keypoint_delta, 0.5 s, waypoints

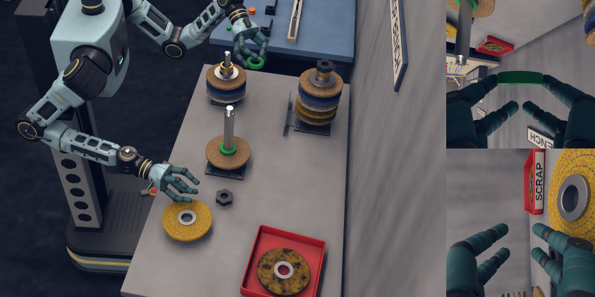R -67 1179 937, 90 13 -42, -11 99 5, 29, tips 19 -23 131, 19 23 131, -19 22 131, -19 -23 131. L 129 971 1311, 39 49 -78, 89 0 45, 50, tips 19 32 131, 19 -34 131, -19 -10 126, -19 10 126. Base. Camera 1291, 2 73 69, 100 -2 0

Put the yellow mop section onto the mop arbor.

R499499500501496500499505501i500501500m500501500r500499500 L499499500486500494512500507t500489498i500519496m500494502r500506502 B474530433
